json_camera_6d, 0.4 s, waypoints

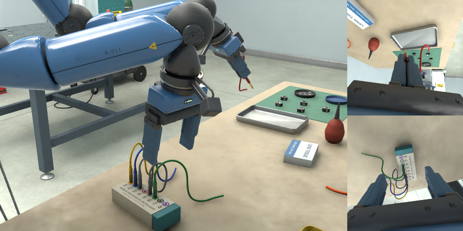R -8 58 725, -14 86 49, -74 24 -63, 78. L 195 -122 1137, 56 65 51, -41 -32 86, 7. Base. Camera 482, 0 -93 -36
{"right": {"position": [-0.008, 0.058, 0.725], "rotation": [0.661, 0.451, -0.599, -0.736, 0.239, -0.633], "gripper": 0.078}, "left": {"position": [0.195, -0.122, 1.137], "rotation": [-0.724, 0.685, -0.085, -0.406, -0.323, 0.855], "gripper": 0.007}, "base": [0.000, 0.000, 0.000]}

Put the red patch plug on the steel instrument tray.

{"right": {"position": [-0.009, 0.058, 0.724], "rotation": [0.663, 0.451, -0.598, -0.735, 0.240, -0.634], "gripper": 0.078}, "left": {"position": [0.195, -0.122, 1.137], "rotation": [-0.724, 0.685, -0.084, -0.406, -0.323, 0.855], "gripper": 0.000}, "base": [0.017, 0.020, -0.017]}
